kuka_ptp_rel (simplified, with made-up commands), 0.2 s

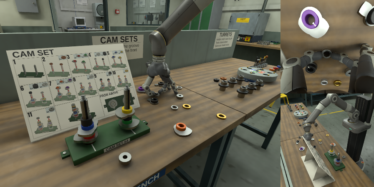R joints 11 48 9 85 -25 56 91, 684 -63 12, -1 -2 -100, -25 -97 2, 24, tips 0 -26 158, 30 109 170, 0 21 160, -30 107 170. Torso joints 768. Camera 206 516 362, 65 -63 -43, -68 -73 3

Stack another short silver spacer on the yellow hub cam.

PTP_REL {A1 -0.35, A2 -1.51, A3 0.00, A4 0.70, A5 0.06, A6 0.91, A7 -0.08}
GRIP(8.8)
SET_index({index_x 0.0, index_y -2.1, index_z 1.0})
SET_ring({ring_x 0.0, ring_y -3.6, ring_z 2.4})
